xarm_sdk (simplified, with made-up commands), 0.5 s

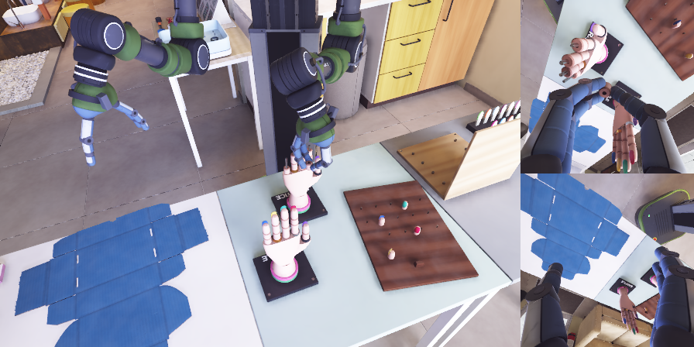R 564 -269 353, -1 0 -100, -94 35 0, 126, tips 0 -75 146, 12 74 147, -12 74 147. L 465 167 245, -6 -10 -99, 51 85 -11, 6, tips 0 12 145, 12 -11 146, -12 -11 147. Base. Camera 1031 237 792, -67 -24 -71, -24 97 -10
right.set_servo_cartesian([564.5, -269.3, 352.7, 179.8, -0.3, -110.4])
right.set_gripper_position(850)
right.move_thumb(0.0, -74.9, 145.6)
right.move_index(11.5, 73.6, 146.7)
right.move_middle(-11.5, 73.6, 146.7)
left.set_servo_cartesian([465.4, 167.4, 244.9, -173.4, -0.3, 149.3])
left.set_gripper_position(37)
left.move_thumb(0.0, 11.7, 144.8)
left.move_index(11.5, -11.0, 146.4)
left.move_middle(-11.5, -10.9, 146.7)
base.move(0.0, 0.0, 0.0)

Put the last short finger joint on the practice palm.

right.set_servo_cartesian([564.5, -269.7, 352.6, 179.8, -0.3, -110.3])
left.set_servo_cartesian([440.5, 92.6, 249.2, -173.3, -0.2, 141.8])
left.set_gripper_position(0)
left.move_thumb(0.0, 2.8, 140.7)
left.move_index(11.5, -3.8, 143.6)
left.move_middle(-11.5, -2.4, 143.6)
base.move(0.0, -0.1, 0.0)
